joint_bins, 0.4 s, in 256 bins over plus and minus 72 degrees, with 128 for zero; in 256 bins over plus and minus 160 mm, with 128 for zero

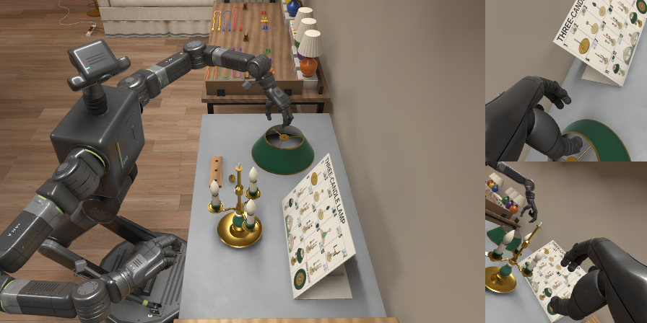R joints 119 112 -106 111 153 -62 -70, 332 -374 340, 35 54 -76, 41 64 65, 49, tips 15 15 124, 24 79 125, 6 78 125, -10 40 66, -22 39 60. L joints 98 64 -86 92 93 -61 0, 547 320 278, -1 0 -100, -88 48 0, 54, tips 15 -13 124, 24 -81 125, 6 -81 125, -10 -40 66, -21 -39 59. Torso joints 261. Base. Camera 612 -890 1197, -12 72 -69, 99 16 0

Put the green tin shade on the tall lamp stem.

128 128 128 128 128 128 128 130 128 128 128 128 128 128 128 128 128 128 128 128 128 128 128 110 131 129 106 136 143 103 143 128 128 128 128 128 128 128 128 128 128 128 128 128 128 128 128 128 128 128
